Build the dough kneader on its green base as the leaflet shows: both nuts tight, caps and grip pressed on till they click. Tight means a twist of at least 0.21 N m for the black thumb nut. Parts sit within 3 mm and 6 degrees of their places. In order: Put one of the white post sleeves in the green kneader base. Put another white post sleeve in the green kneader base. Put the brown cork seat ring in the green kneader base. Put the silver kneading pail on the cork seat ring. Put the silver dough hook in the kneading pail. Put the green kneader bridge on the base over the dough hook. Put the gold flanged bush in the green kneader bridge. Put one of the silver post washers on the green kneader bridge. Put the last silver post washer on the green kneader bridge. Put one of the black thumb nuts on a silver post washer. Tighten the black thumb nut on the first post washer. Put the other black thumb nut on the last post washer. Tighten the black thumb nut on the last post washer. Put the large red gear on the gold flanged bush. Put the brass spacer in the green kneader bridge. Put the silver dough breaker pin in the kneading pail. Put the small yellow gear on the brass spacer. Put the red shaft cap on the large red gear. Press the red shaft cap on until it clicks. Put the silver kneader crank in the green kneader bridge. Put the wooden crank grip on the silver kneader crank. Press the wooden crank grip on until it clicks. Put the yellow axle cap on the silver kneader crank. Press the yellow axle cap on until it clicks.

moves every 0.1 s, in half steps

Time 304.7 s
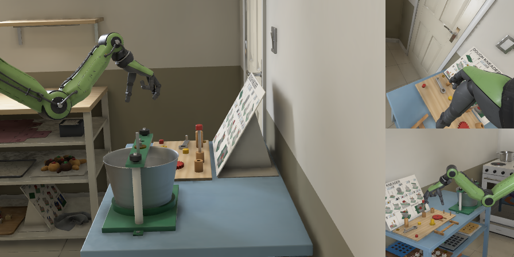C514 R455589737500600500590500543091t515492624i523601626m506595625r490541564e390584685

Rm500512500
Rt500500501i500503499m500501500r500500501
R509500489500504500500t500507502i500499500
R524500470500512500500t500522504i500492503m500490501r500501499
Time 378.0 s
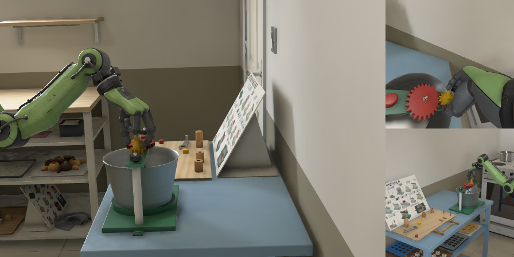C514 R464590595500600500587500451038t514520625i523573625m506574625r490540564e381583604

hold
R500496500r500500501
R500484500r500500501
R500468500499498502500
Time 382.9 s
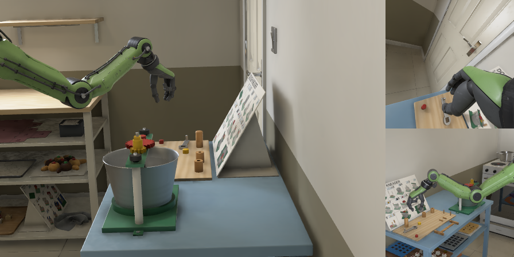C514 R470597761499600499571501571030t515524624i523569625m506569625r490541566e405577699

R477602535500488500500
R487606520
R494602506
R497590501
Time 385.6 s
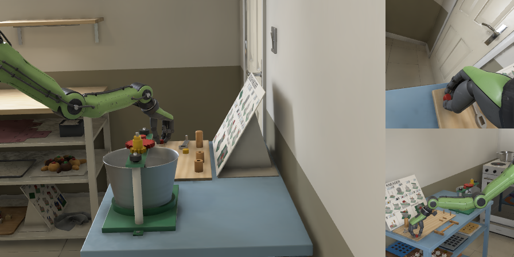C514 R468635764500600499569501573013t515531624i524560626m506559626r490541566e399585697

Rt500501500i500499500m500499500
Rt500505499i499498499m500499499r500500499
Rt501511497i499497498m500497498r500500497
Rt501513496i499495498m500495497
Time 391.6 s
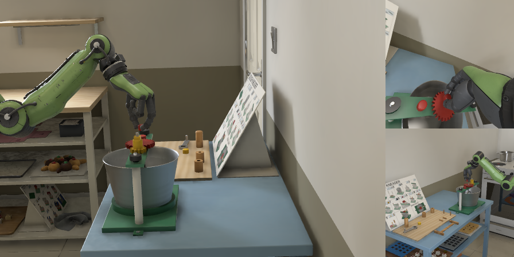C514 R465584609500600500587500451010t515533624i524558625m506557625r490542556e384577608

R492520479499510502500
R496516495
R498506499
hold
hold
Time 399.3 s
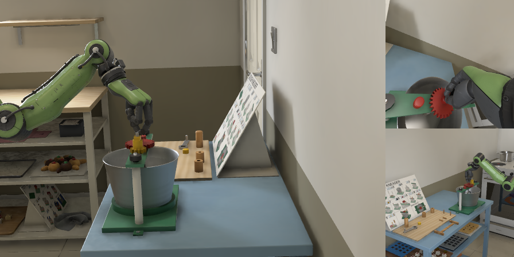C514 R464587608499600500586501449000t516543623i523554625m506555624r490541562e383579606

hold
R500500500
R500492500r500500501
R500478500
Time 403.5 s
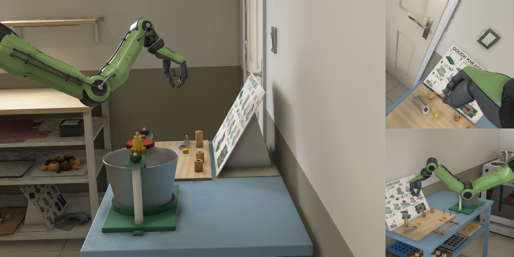C514 R483579744500600500599500511009t527542624i525568627m507562628r490540568e421575695

Rt546540471i503571481m500569497r496536551
Rt527549459i501558475m498577479r493590538
Rt502545461i498533478m497556472r494595511
Rt492528475r497565485
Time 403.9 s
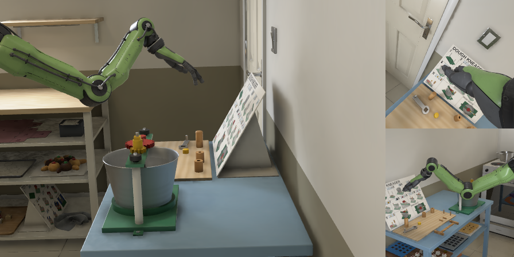C514 R483579744500600500599500511030t564596579i527637603m505646610r483628612e421575695

Rt493512489i498503498m499508492r499522486
Rt499496503i495485513m499486510r500500499
Rt496482512i491453526m499441520r501469514
Rt485467514i492424523m501405494r505420504
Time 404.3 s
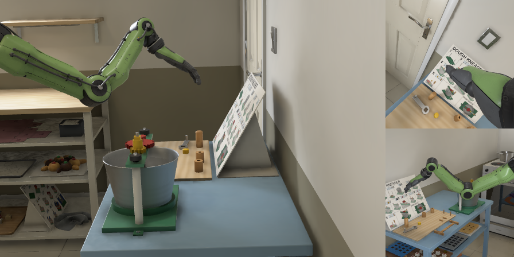C514 R483579744500600500599500511004t556592584i519610622m504612624r484619615e421575695

Rt472457505i497425508m502415460r507410465
Rt470461495i500453498m502453454r505438449
Rt478473493i501481496m501487474r503480462
Rt489486497i500496499m501498493
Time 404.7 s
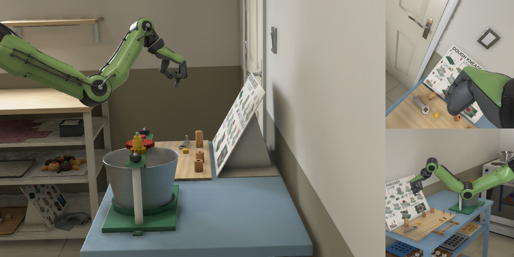C514 R483579744500600500599500511000t525548582i518550625m506544579r490540571e421575695

Rt496496498m500499494r500500495
R503508499500500500500t497497498i500497499
R512524500t498498498
R519548500500502500500
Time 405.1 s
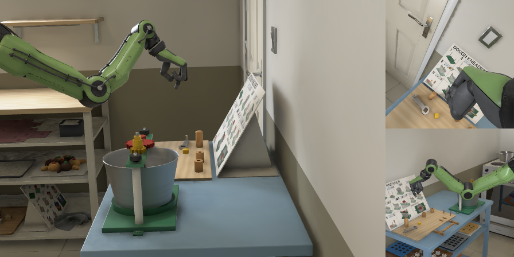C514 R485583744500600500599500510000t521545580i518547624m506543574r490540567e420576695

R523570501
R521586501
R513594501
R507598500
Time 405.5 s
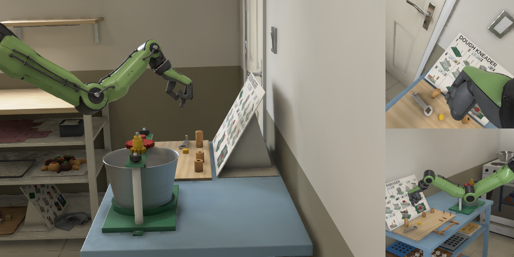C514 R489601744500600500600500510000t521544580i518547624m506543574r490540567e418581692

R504598500501498498500
R502594501501496498500
R500582500500496500500
R500566500500496500500
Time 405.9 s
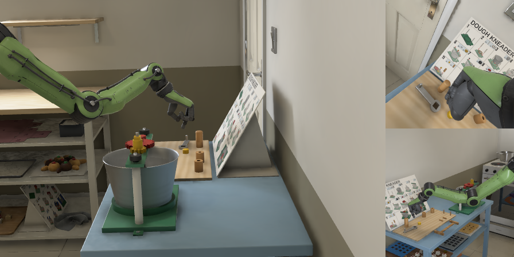C514 R489620744500600500599500512000t521544580i518547624m506543574r490540567e414587689

R500548500500496500500
R500530500
R500514500
hold
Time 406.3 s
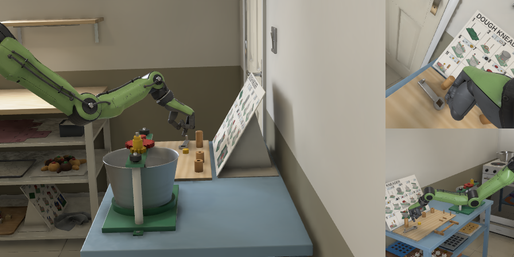C514 R489625744500600500599500513000t521544580i518547624m506543574r490540567e413588689

hold
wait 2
R497520501500498500500
R494538501500496500500
R494544501500496500500
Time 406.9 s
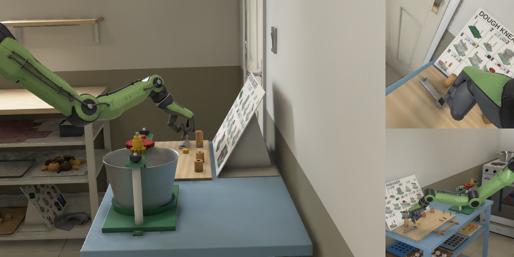C514 R489629744500600500599500515000t521544580i518547624m506543574r490540567e412590688

R497534501500496500500
R498526499
R497520498
R489512491
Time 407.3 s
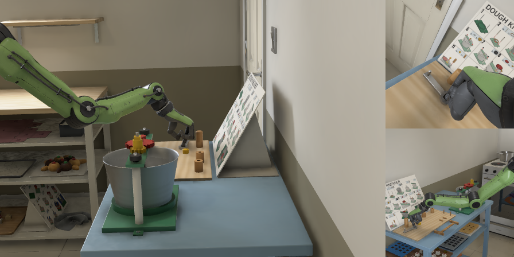C514 R488635744500600500599500517000t521544580i518547624m506543574r490540567e410591688

R481504485501502498500
R470498481501504498500
R464500479500504500500
R455500481
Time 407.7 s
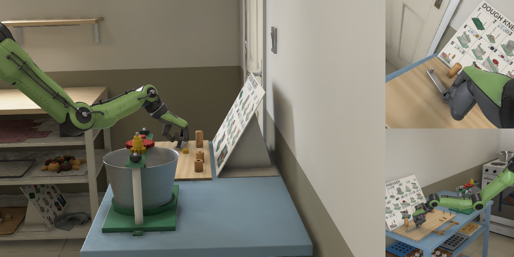C514 R483636740501600500599499515000t521544580i518547624m506543574r490540567e407595682

R450500482i499500500
R445500486
R443500492499496502500
R444502502499490502500
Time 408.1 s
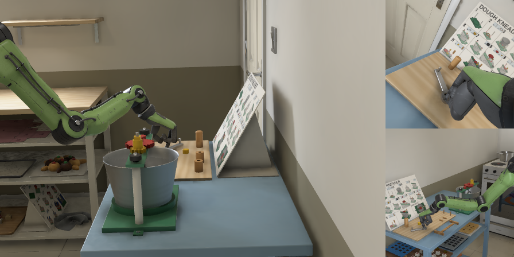C514 R472635737501600500599499515000t521544580i517548624m506543574r490540567e402600675

R450502515500486500500
R461502532500482500500
R473500547500478500500
R482500557500478500500
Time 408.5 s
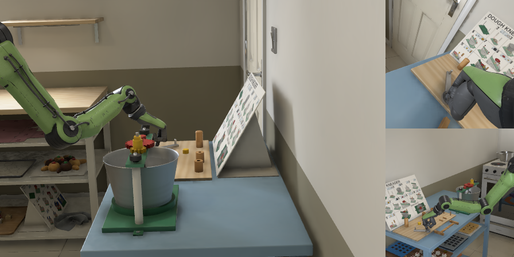C514 R463636742501600500596499528000t521544580i517547624m506543574r490540567e398603675

R488500559500480500500i500499500
R497500557500482500500i500499499
R504500557500482500500
R514500556500486500500i500501500
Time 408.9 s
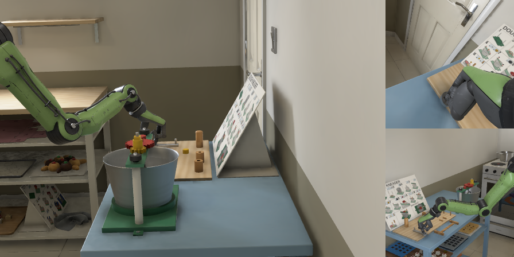C514 R463636754501600500591499541000t521544580i518545623m506543574r490540567e397602685

R519500555500488500500
R528500549500492500500i499503501
R531500544500494500500
R532500532i500501501
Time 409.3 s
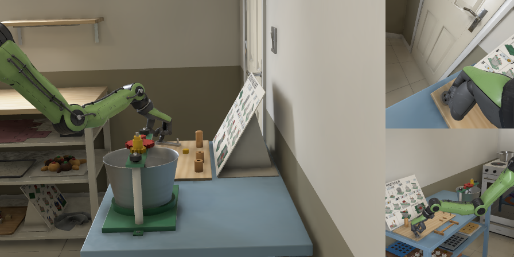C514 R468636764500600500588500547000t521544580i517547624m506543574r490540567e400597696

R527500524501498498500
R525500516
R525500513i500501500
R518492509500500500500i499503500
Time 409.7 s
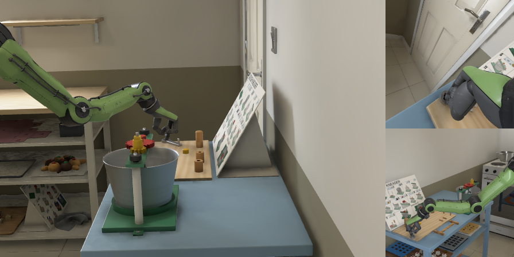C514 R473636769501600500588500548000t521544580i518546624m506543574r490540567e403592701

R510484506
R504474500500502500500i499502501
R501466498
R500456500500502500500
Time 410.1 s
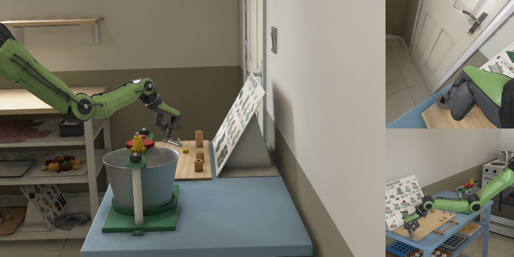C514 R475631769501600500588500547000t521544580i517547624m506543574r490540567e404590702

R499454502500502500500
R500468500
R498488499
hold
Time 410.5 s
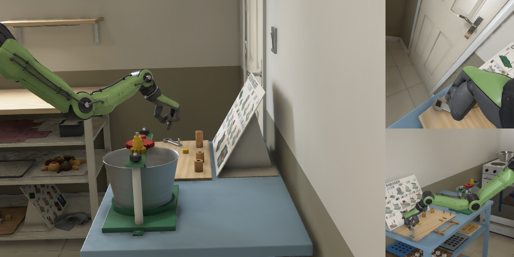C514 R474624769501600500589499546000t521544580i517548625m506543574r490540567e405589703

R500500500
hold
hold
R500476500500502500500
R500454500
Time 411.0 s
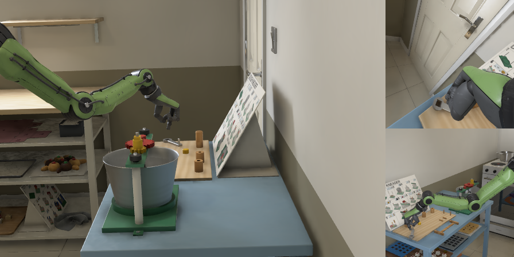C514 R474623769500600500589500546000t521544580i517548625m506543574r490540567e405589703

R500444500500502500500
R500450500500502500500
R500470500
R500490500
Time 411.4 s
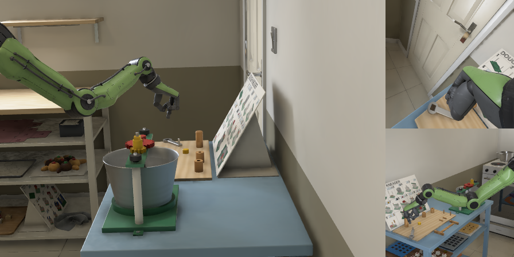C514 R475613769501600500589499545000t521544580i517548625m506543574r490540567e407586704

hold
hold
B500500495
B500500482
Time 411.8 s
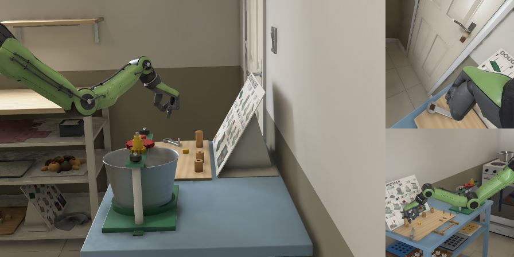C514 R475613768501600500590500544000t521544580i517548625m506543574r490540567e407586704

B500500463
B500500447
R500500496 B500500438
B500500437
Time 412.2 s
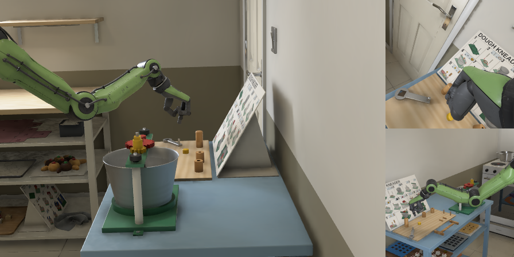C514 R487613741501600500596500530000t521544580i517548625m506543574r490540567e410586690

B500500444
B500500457
B500500476
R501500503
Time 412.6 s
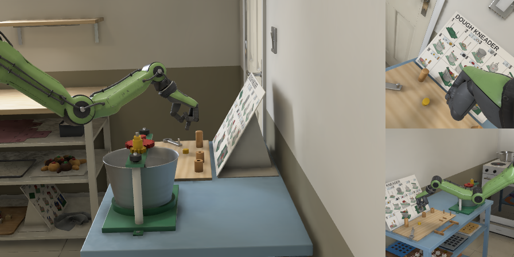C514 R493613721501600500598500519000t521544580i517548625m506543574r490540567e410587676

R500500504
hold
hold
hold
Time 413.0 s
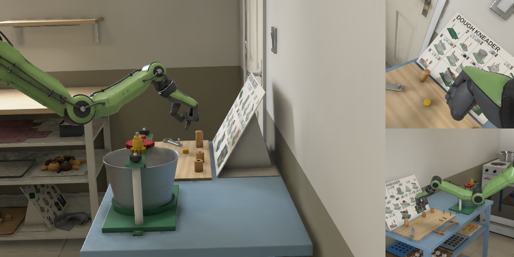C514 R493613722500600500598500520000t521544580i517548625m506543574r490540567e410586677

R500500500
Rt500500508i499509502
Rt498492529i498528504
Rt496468543i498546502
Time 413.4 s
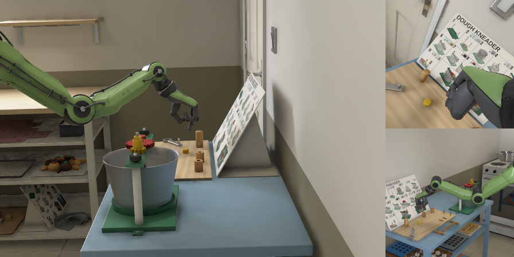C514 R493613722500600500598500520000t520542599i516565628m506543574r490540567e410586677

Rt495451534i499547497
Rt496456516i500532495
Rt498472501
Rt499486498
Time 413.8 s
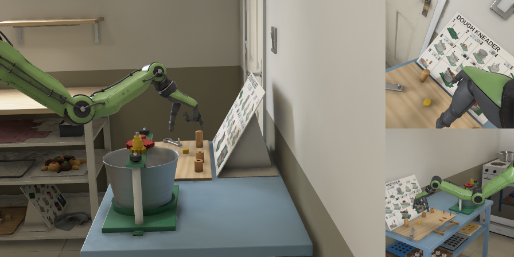C514 R493613722500600500598500520066t515493624i515604624m506543574r490540567e410586677

hold
R500500504500498500500t500506500i500496501
R494500525500492500500t500511501i500489501
R487500551500484500500t500513501i500489501
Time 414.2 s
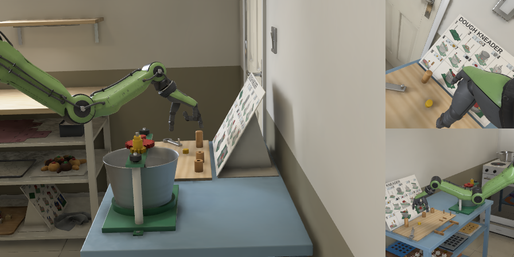C514 R492613726500600500597500523058t515497624i515597625m506543574r490540567e410586678

R478500579500476500500t500511497i500487495
R472500599500470500500t500511490i500487488
R465500606500466500500t501513483i501486483
R462502604500468500500i501489487
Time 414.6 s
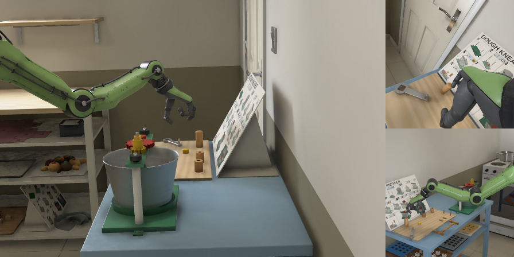C514 R486614745500600500590500544033t516513612i516579611m506543574r490540567e408583689

R461518598500470500500t501511491i502490494
R462538590500472500500t500507498i500499500r500500499
R471562564500480500500t501513496i502489496m500500498r500500497
R481572540501488498500t500503499i500496499m500500501r500500499
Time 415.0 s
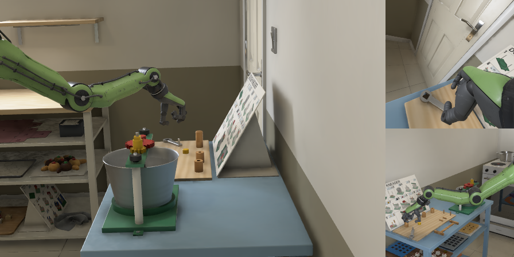C514 R479623761500600499581500559017t517525606i517569606m506543573r490540565e405580699

R492564516i500496500m500500501r500500501
R497544505t500498501
R500522500t500502499i500497499r500500501
Rt501513496i502486494m500500497r500500497
